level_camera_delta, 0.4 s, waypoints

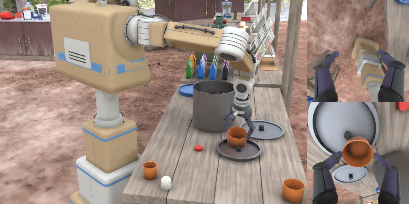R 328 654 1317, 1 97 24, -78 -14 61, 77, tips 0 -47 146, 0 46 147. L -121 469 1912, 0 100 0, 89 0 -46, 99, tips 0 58 146, 0 -57 147. Base. Camera 722, -1 36 93, 100 3 0

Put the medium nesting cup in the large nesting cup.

R498457505500499500481t500527496i500459491 L500500500500500500501t500500500i500500500 B500500500
